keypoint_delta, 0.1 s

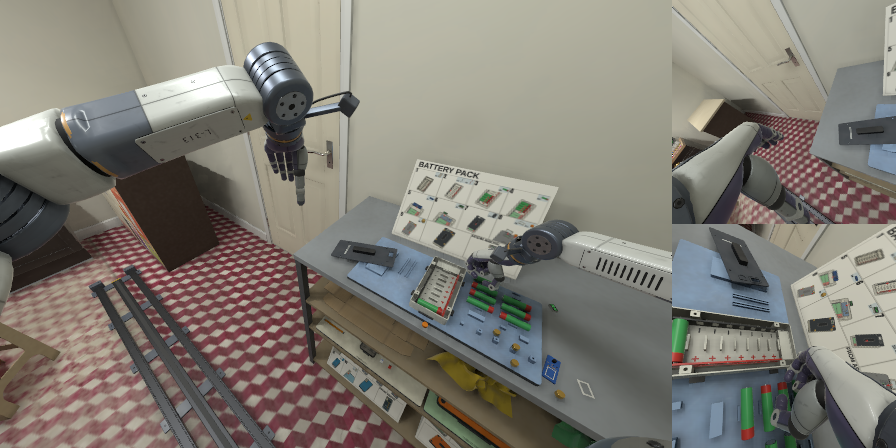R 409 507 421, 4 98 -17, -26 18 95, 9, tips 17 30 106, 18 65 108, 6 44 74, -10 41 66, -21 39 60. L -83 219 446, 0 100 0, 23 0 -97, 96, tips 15 12 123, 21 -106 124, 4 -106 125, -13 -107 122, -28 -104 102. Base. Camera 561, 0 58 81, 100 0 0

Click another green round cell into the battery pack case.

R528502513477495483496500494t500500500i500500500m500500499r500500500l500500500 L500500500
